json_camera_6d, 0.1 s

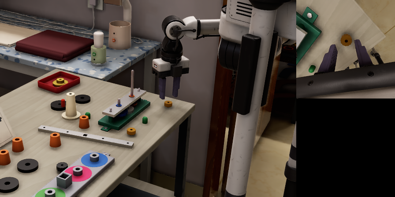R 67 -15 1605, -5 90 42, 88 -16 44, 37. Base. Camera 716, 4 -90 -43
{"arm": {"position": [0.067, -0.015, 1.605], "rotation": [-0.464, -0.397, 0.792, 0.885, -0.158, 0.439], "gripper": 0.037}, "base": [0.000, 0.000, 0.000]}

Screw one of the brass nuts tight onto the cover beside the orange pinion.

{"arm": {"position": [0.068, -0.012, 1.608], "rotation": [-0.767, -0.309, 0.562, 0.640, -0.302, 0.707], "gripper": 0.037}, "base": [0.000, 0.000, 0.000]}
